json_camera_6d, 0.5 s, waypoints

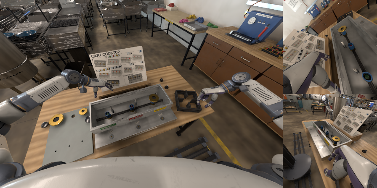R 389 66 599, -23 88 41, -89 -36 28, 17, tips 15 24 124, 15 70 125, 6 43 74, -10 40 66, -21 39 59. L -267 -10 670, -1 61 80, -81 46 -36, 96, tips 15 12 123, 24 -106 124, 7 -106 125, -10 -40 66, -21 -39 60. Base. Head 0 52. Camera 1524, 0 -62 -79
{"right": {"position": [0.389, 0.066, 0.599], "rotation": [-0.400, 0.300, -0.866, -0.887, -0.364, 0.283], "gripper": 0.017, "thumb": [0.015, 0.024, 0.124], "index": [0.015, 0.070, 0.125], "middle": [0.006, 0.043, 0.074], "ring": [-0.010, 0.040, 0.066], "little": [-0.021, 0.039, 0.059]}, "left": {"position": [-0.267, -0.010, 0.670], "rotation": [0.582, 0.650, -0.488, -0.813, 0.458, -0.360], "gripper": 0.096, "thumb": [0.015, 0.012, 0.123], "index": [0.024, -0.106, 0.124], "middle": [0.007, -0.106, 0.125], "ring": [-0.010, -0.040, 0.066], "little": [-0.021, -0.039, 0.060]}, "base": [0.000, 0.000, 0.000], "head": [-0.001, 0.907]}

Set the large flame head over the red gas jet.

{"right": {"position": [0.389, 0.066, 0.599], "rotation": [-0.399, 0.301, -0.866, -0.888, -0.362, 0.284], "gripper": 0.017, "thumb": [0.015, 0.024, 0.124], "index": [0.015, 0.068, 0.125], "middle": [0.006, 0.044, 0.074], "ring": [-0.010, 0.041, 0.066], "little": [-0.021, 0.039, 0.059]}, "left": {"position": [-0.326, 0.035, 0.671], "rotation": [0.455, 0.705, -0.544, -0.890, 0.355, -0.285], "gripper": 0.096, "thumb": [0.015, 0.013, 0.123], "index": [0.024, -0.106, 0.124], "middle": [0.007, -0.106, 0.125], "ring": [-0.010, -0.040, 0.066], "little": [-0.021, -0.040, 0.060]}, "base": [0.000, 0.000, 0.000], "head": [-0.002, 0.907]}
